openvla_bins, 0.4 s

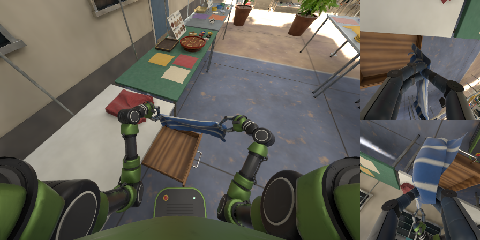R 247 29 725, -58 10 81, -7 98 -17, 0, tips 0 -6 146, 12 6 147, -12 8 147. L -139 -25 762, 31 26 92, 32 -93 15, 0, tips 0 11 144, 12 2 145, -12 1 145. Base. Head 0 55. Camera 1613, 0 -57 -82

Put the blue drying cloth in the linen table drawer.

128 128 128 128 128 128 0 128 128 128 128 128 128 128 128 128 128 128 128 128 128 128 0 128 128 128 128 128 128 128 128 128 118 131 146 128 128
